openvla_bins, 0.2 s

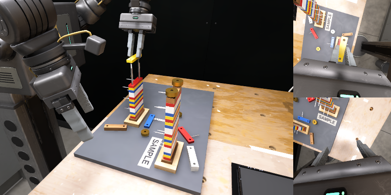R -122 44 379, 29 80 52, 24 46 -85, 89. L -40 -145 616, -12 98 14, -94 -16 31, 19. Base. Camera 436, -1 -88 -48

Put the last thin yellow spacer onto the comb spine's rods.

128 128 128 128 128 128 206 129 130 128 128 128 128 20 128 128 128
